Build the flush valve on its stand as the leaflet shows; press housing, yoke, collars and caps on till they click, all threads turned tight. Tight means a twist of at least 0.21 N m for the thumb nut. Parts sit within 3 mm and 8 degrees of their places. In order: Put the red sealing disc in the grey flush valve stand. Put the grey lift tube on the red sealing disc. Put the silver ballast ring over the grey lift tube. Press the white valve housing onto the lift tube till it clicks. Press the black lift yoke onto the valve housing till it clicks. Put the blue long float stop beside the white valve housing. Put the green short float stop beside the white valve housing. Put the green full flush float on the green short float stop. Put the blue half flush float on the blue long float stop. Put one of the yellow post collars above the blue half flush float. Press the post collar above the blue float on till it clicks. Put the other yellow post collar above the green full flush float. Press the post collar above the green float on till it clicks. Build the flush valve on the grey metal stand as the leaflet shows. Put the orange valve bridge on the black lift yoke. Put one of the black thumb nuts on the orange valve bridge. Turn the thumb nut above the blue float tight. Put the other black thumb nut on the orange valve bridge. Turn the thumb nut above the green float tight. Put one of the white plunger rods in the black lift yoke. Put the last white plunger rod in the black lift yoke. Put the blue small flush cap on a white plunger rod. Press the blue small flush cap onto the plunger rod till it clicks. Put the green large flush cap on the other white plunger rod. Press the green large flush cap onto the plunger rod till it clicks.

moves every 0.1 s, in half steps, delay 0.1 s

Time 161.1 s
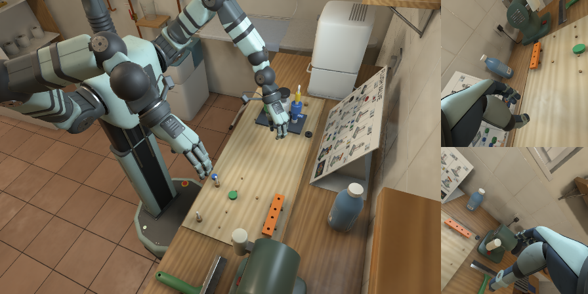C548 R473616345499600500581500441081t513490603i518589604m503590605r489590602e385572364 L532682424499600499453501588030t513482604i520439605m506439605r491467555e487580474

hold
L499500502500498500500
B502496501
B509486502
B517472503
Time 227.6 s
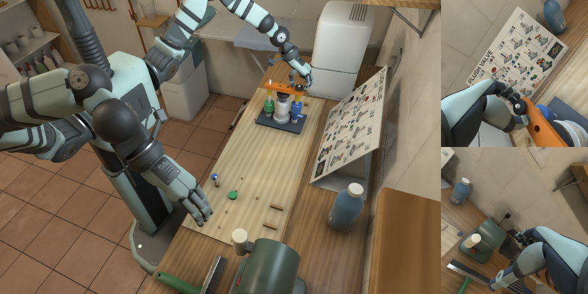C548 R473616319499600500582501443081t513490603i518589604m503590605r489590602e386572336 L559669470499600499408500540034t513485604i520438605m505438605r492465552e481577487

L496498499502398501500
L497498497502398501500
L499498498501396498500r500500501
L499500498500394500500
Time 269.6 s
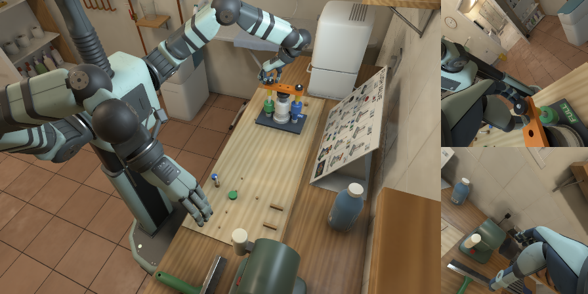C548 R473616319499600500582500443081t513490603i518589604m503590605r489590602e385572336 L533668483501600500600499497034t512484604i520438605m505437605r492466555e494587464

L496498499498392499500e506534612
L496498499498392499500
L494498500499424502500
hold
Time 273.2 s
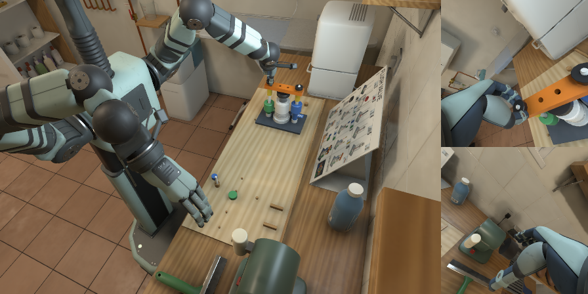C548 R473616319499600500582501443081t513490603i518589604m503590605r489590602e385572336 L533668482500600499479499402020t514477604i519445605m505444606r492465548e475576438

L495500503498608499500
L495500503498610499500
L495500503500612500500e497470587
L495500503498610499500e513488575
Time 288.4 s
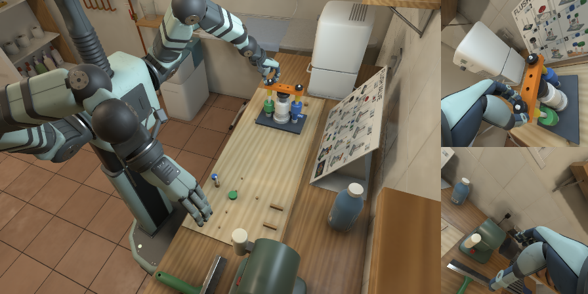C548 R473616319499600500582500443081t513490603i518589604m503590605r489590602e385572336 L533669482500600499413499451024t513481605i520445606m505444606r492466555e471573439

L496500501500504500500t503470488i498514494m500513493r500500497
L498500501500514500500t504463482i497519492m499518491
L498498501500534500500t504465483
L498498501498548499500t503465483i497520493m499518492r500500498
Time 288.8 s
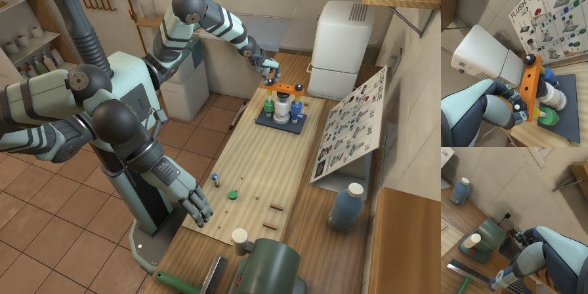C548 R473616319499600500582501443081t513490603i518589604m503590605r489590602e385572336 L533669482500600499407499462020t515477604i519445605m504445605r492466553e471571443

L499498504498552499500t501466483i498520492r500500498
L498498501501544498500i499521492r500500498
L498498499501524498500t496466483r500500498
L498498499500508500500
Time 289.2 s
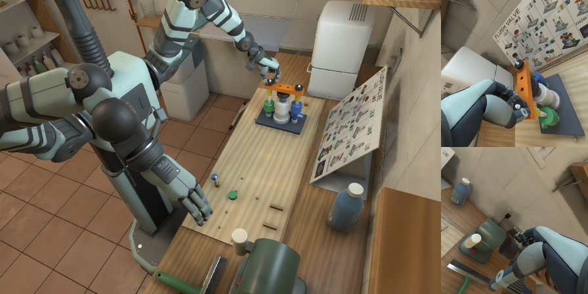C548 R473616320499600500582500443081t513490603i518589604m503590605r489590602e385572336 L533669482501600499401501489018t520476604i518444605m503447604r492466551e472569453

Lt493466483m502515493r500500498
hold
hold
L498498499500542500500t494465483r500499499
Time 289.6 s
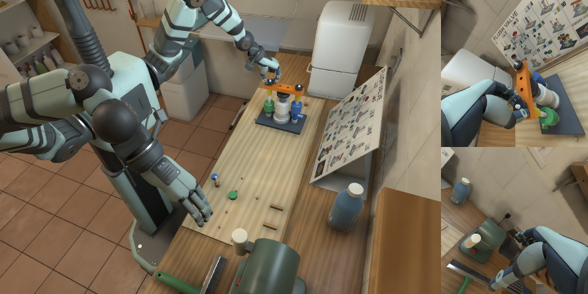C548 R473616319499600500582501443081t513490603i518589604m503590605r489590602e386572336 L533669482500600499400500491019t518477604i519445605m505446605r492466549e473569455

L498498499500578500500
L498498501498562499500
L497498503501526498500
Lt495465482i498519492r500499499
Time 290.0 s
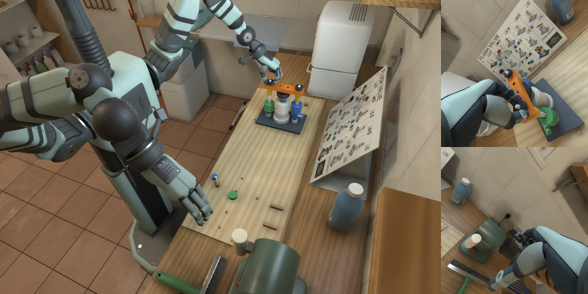C548 R473616320499600500582500443081t513490603i518589604m503590605r489590602e385572336 L533669482500600498404501528020t516478604i520445605m505445605r492465548e474568468

hold
L499498502500506500500
L499498502499542502500
L499498502500576500500i496517494
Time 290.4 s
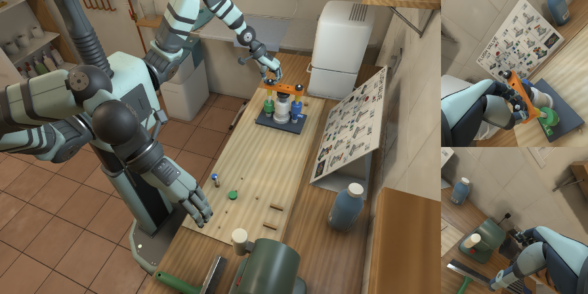C548 R473616319499600500582501443081t513490603i518589604m503590605r489590602e386572336 L533669482500600499405501533020t514478604i521447605m505445605r492464547e474568469

L499498504498562499500
hold
Li497519493
hold
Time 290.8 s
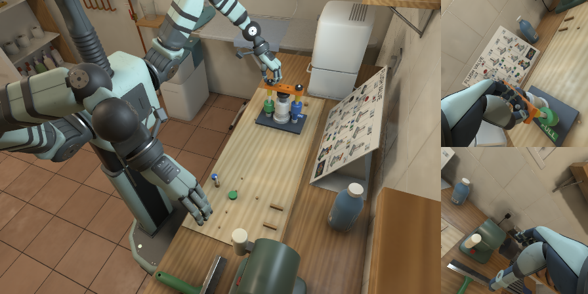C548 R473616319499600500582500443081t513490603i518589604m503590605r489590602e385572336 L533669482500600498422501562020t516478604i520445606m505445605r492464547e477571479

L499498502501506498500
L499498502500534500500
L499498502500560500500t494465482i498519492
L499498502500548500500
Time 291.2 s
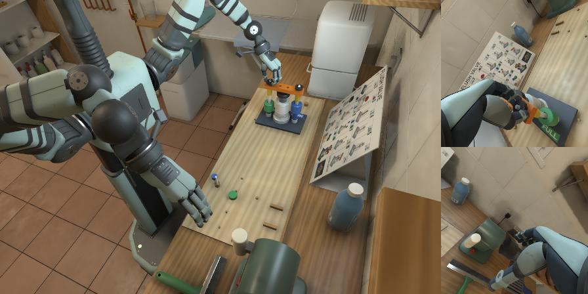C548 R473616319499600500582500443081t513490603i518589604m503590605r489590602e386572336 L533669482500600498437502578020t516478604i519445606m505445605r492464547e479574483

hold
hold
Lt491465482
L499498502502506501500
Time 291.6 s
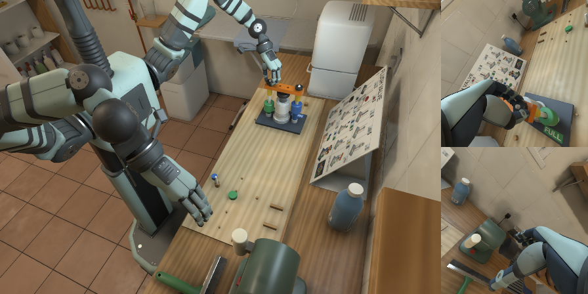C548 R473616319499600500582500443081t513490603i518589604m503590605r489590602e386572336 L533669482500600498443502582020t517477604i519445605m505446605r492464547e480575484

L499498502500518500500
L499498502501528498500
L498498501500522500500
L498498499500512500500
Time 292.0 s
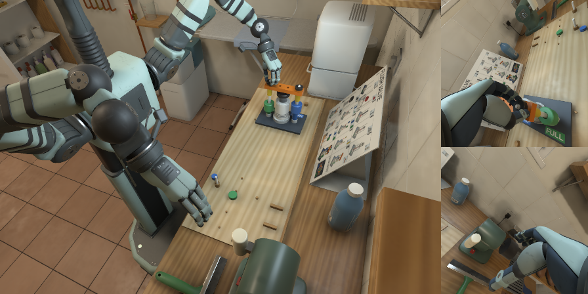C548 R473616319499600500582500443081t513490603i518589604m503590605r489590602e386572336 L533669482501600498453502588020t518477604i519445605m505446605r492464547e481576486

hold
hold
L498498501502488501500t493471488i499515495m500512494
L498498501502474501500t496490498i500505499m500504499
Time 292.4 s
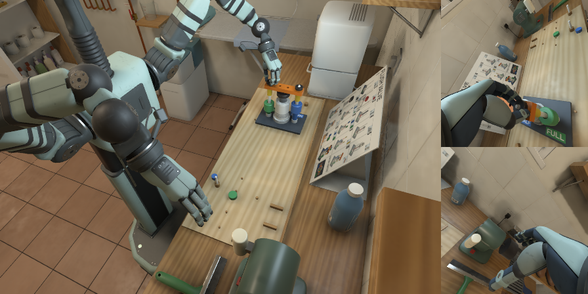C548 R473616319499600500582500443081t513490603i518589604m503590605r489590602e386572336 L533669482500600498452502587020t518477604i519445605m505446605r492464547e481576486

L498498501500480500500t500501500i500499500m500499500
L498494501
L500484500500500500500t501500500i499499500
L499470498t500500499i499499500m500500499e496492478
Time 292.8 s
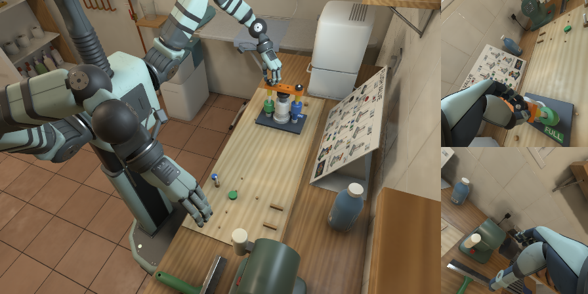C548 R473616319499600500582501443081t513490603i518589604m503590605r489590602e386572336 L533668482500600498444502583024t518480604i519443606m504444606r492464547e480575484

L496458486500502500500t499502500i499497500m500498500e498490466
L492456471500506500500t498506500i500494500m500493500r500501502e492486464
L485464445500508500500t496508500i501492499m501491500r500501504
L476476426500510500500t496506500i501495499r500501505
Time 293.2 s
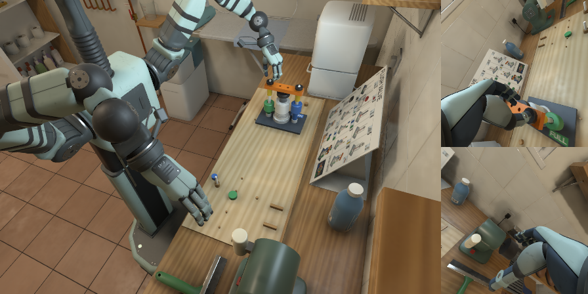C548 R473616319499600500582500443081t513490603i518589604m503590605r489590602e386572336 L533660478500600498446502584031t517483604i518439606m504440605r492465548e478572479

L465490413500512500500t496503500i501497500r500501505
L457500406500514500500r500501504
L454506403500514500500r500501503
L450508402500516500500t499499500
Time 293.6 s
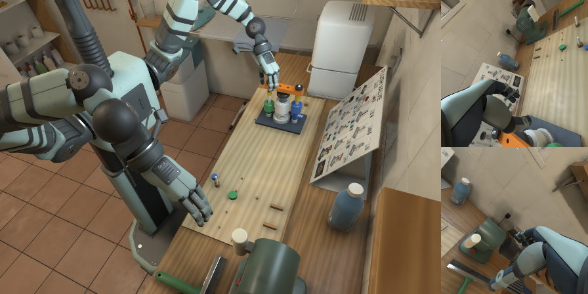C548 R473616319499600500582501443081t513490603i518589604m503590605r489590602e386572336 L526659459500600499454501589040t513487604i519435605m505435605r492466554e474568467

L447512403500516500500r500500501
L448514408498514499500
L446516409498514499500
L446516409500514500500e474508432
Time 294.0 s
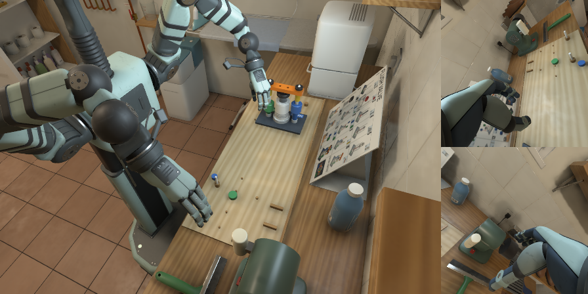C548 R473616319499600500582501443081t513490603i518589604m503590605r489590602e385572336 L516661438501600498464502593039t513486604i520435606m505435605r492466555e468566453

L445518411500514500500e473510436
L444520408499514502500e470508447
L444518413500514500500
L442518412498514499500e469508457
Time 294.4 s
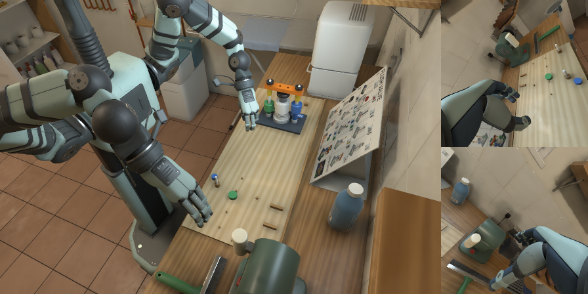C548 R473616319499600500582501443081t513490603i518589604m503590605r489590602e385572336 L505665419500600499473501596039t513486604i520435606m505435605r492466555e462568440

L442520412498514499500e476502476
L442522414500514500500e487498496
L441522416500514500500e494498500
L441522416498514499500e502502499
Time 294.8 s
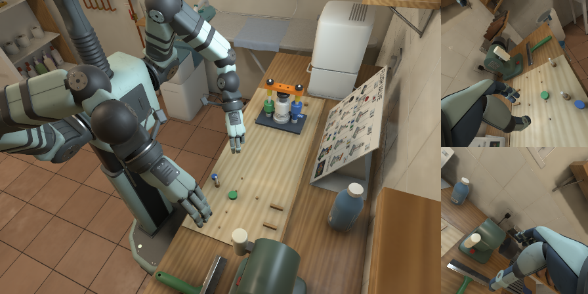C548 R473616319499600500582500443081t513490603i518589604m503590605r489590602e385572336 L493670399500600499484501599039t513486604i520435606m505435605r492466555e456568434

L441522418498514499500e512506495
L438524419500514500500e519512491
L436526419500514500500e525518485
L436528421498514499500e531526480
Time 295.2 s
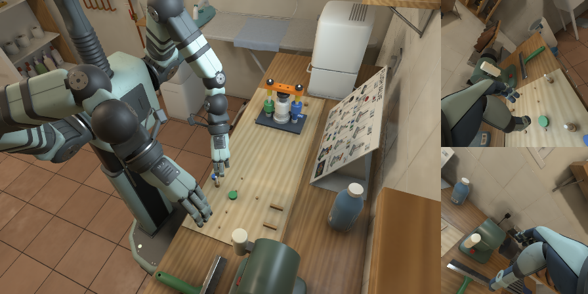C548 R473616319499600500582500443081t513490603i518589604m503590605r489590602e385572336 L481675381499600499494501600039t513486604i520435606m505435605r492466555e457569434

L435532424498514499500e531534472
L434538428500514500500e528542460
L438544440500514500500e531548457
L447552455498512499500e537554461
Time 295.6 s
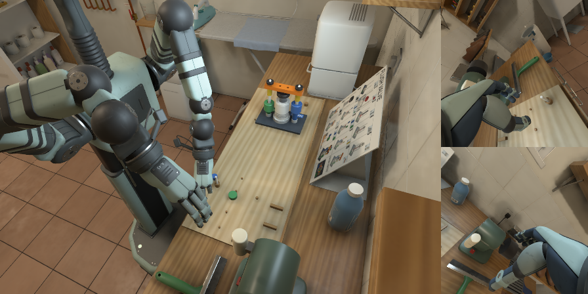C548 R473616319499600500582500443081t513490603i518589604m503590605r489590602e385572336 L466684363499600499505501600039t513486604i520435606m505435605r492466555e464578426

L465554477498508499500e540554470
L483546493e537546480
L493528502e526530491
Le511512497
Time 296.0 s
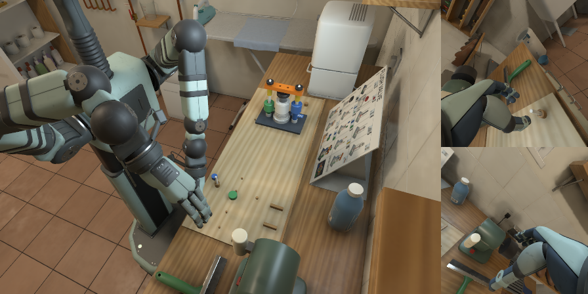C548 R473616319499600500582501443081t513490603i518589604m503590605r489590602e385572336 L461694359499600499509501600039t513486604i520435606m505435605r492466555e470585422

hold
hold
hold
hold
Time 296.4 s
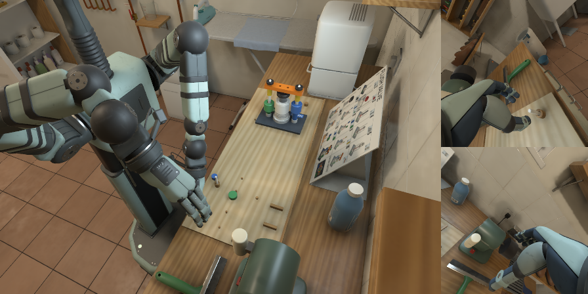C548 R473616319499600500582500443081t513490603i518589604m503590605r489590602e385572336 L461694359500600499509501600039t513486604i520435606m505435605r492466555e472587421

L503500503
hold
hold
L501498504
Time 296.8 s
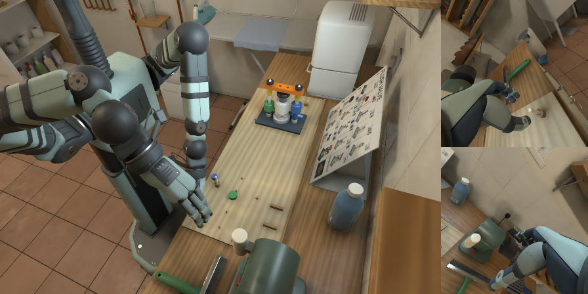C548 R473616319499600500582501443081t513490603i518589604m503590605r489590602e385572336 L462694359500600499509501600039t513486604i520435606m505435605r492466555e472587421

hold
hold
L499514504t500497500i500504499m500503500
L496528505t500496500i500505499m500505500
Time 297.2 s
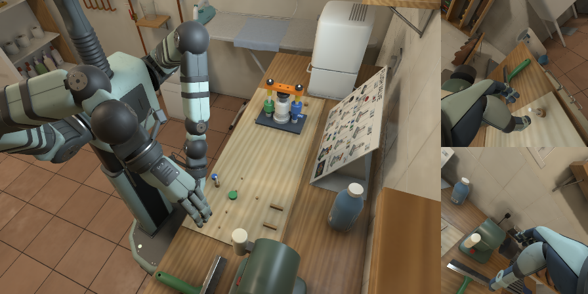C548 R473616319499600500582500443081t513490603i518589604m503590605r489590602e385572336 L462695360500600499509501600038t513486604i520435605m505435605r492466555e472588421

L496534505t500496500i500505500
L497532503t500496500i500504500m500504500
L499526504t500497500i500503500m500504500
L499518504t500497500i500504500m500504500e518524497
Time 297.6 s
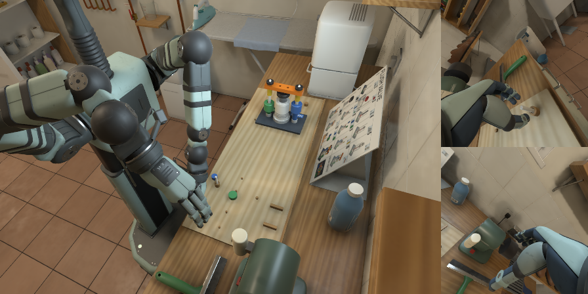C548 R473616319499600500582501443081t513490603i518589604m503590605r489590602e385572336 L462702360500600499509501600029t513482604i520440605m505440605r492466555e473592418

L499512504t500497500i500504500m500504500e524520505
L501506502t500497500m500504500e521516506
L499502502t500496500i500504500m500504500
Li500504500m500505500
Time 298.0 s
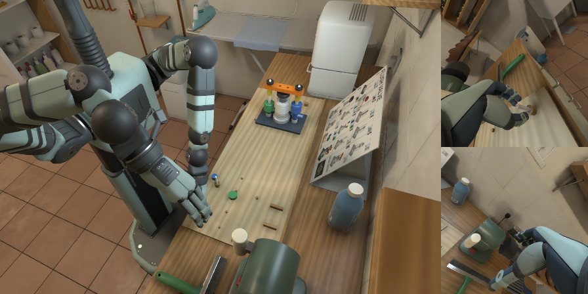C548 R473616319499600500582500443081t513490603i518589604m503590605r489590602e385572336 L462704360500600499509501600021t513479604i520445605m505445605r492466555e477595419

Lt500496500i500504500m500505500
Lt500496500i500504500m500505500
Lt500496500i500504500m500505500
Lt500496500i500504500m500505500
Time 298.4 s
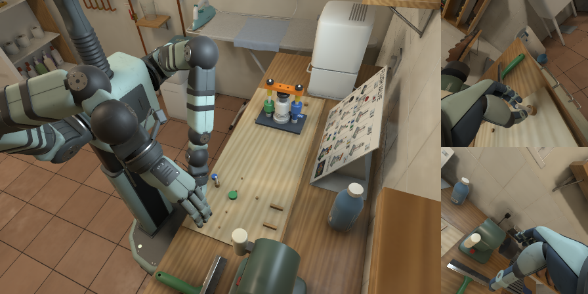C548 R473616319499600500582500443081t513490603i518589604m503590605r489590602e385572336 L462704360500600499509501600012t513474604i520449605m505451605r492466555e477596419

Lt500496500i500504500m500505500
Lt500496500i500504500m500505500
Lt500496500i500505500
Lt499496500i500505500
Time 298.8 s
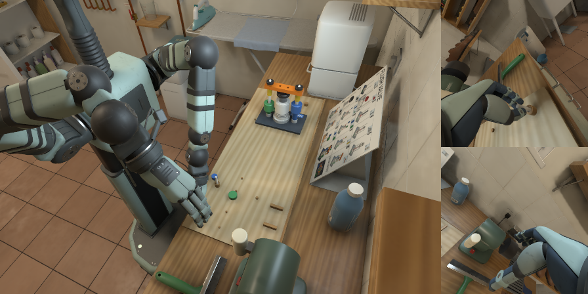C548 R473616319499600500582500443081t513490603i518589604m503590605r489590602e385572336 L462704360500600499509501600003t513470604i520454605m505457605r492466555e477596419

Lt500497499i500501499m500501499
Lt500494498i499501499m500502499r500500498
L501496504
L499476504t501493498i499504499m500504499r500500497
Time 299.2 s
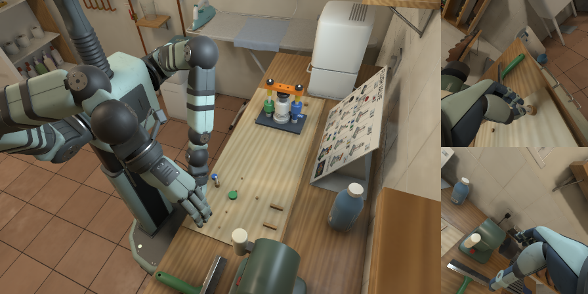C548 R473616319499600500582500443081t513490603i518589604m503590605r489590602e385572336 L462704360500600499509501600000t513469604i520454605m505458605r492466554e477596419

L498452506t501495499i499505499
L503430511i499506498r500500498
L512420522
L533426545
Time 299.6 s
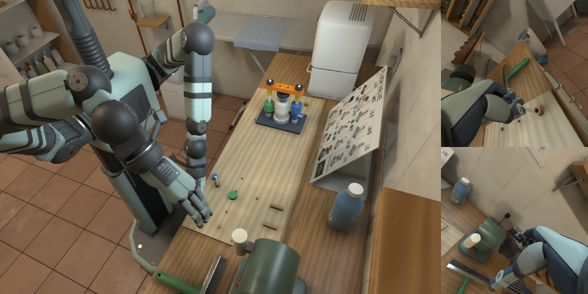C548 R473616319499600500582500443081t513490603i518589604m503590605r489590602e385572336 L463691362500600499509501600000t513469604i520455606m506460605r492466551e475585426

L552436565t501494498m499500500r500499498
L564448579502500501500
L565458584
L566464586
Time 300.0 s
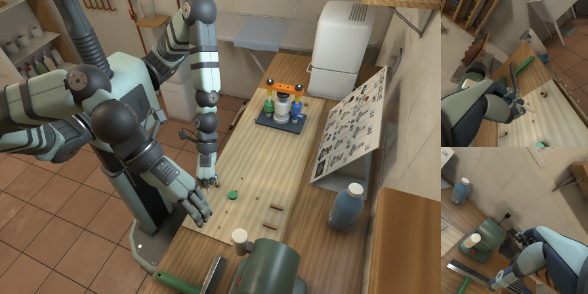C548 R473616319499600500582501443081t513490603i518589604m503590605r489590602e385572336 L473681375500600499509501600000t513468604i520455606m505460605r492465550e478577440

L566466586t501496499
L566468586502502499500i499504499m501500500
L566470586r500500501
L567472584
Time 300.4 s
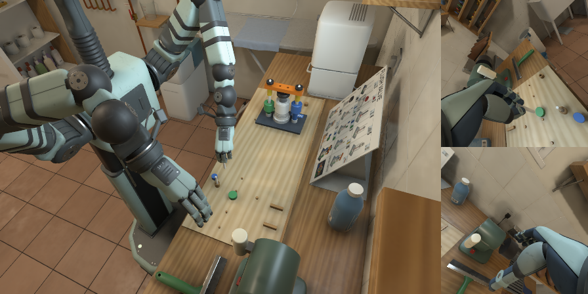C548 R473616319499600500582500443081t513490603i518589604m503590605r489590602e385572336 L487674394500600500510500600000t513468604i520454606m505460605r492465550e481573462

L567472584i499505498
L567474584t501495499
L567474584
L567474584504500499500t502494498i499505498r500500499
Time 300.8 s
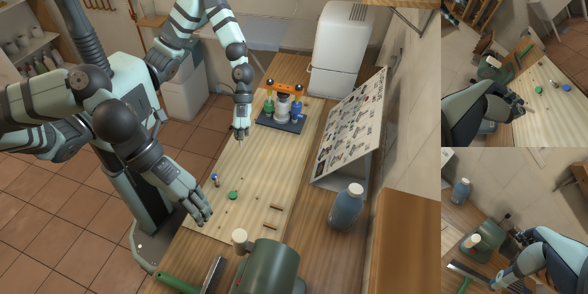C548 R473616319499600500582501443081t513490603i518589604m503590605r489590602e385572336 L502668412500600500510500600000t513468605i520455606m506460605r492465550e479573480

L567474584
L566474586
L568476587
L568476587
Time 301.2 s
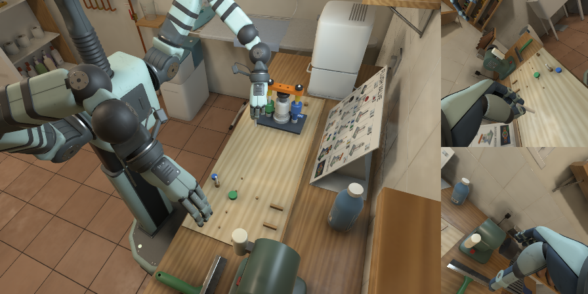C548 R473616319499600500582501443081t513490603i518589604m503590605r489590602e385572336 L516663430501600501510499599000t513468604i520455606m506459605r492465550e476574492

L567476584502500501500
L568476587e508518521
L568478587504500499500e513522519
L566478586e519524512
